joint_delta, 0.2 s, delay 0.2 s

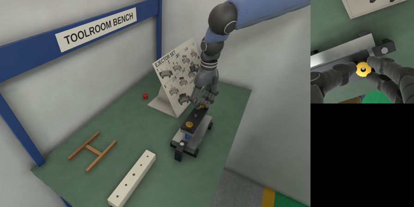R joints 131 49 -130 117 -72 19 -103, 671 -342 144, -1 0 -100, -27 -96 0, 16, tips 0 -21 176, 15 17 177, -15 18 177. Torso joints 633. Base. Camera 419 265 655, 50 -59 -63, -77 -64 -1

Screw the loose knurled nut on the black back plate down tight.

R493501507494492501931486t500517493i500489496m500487495 T501 B500500500
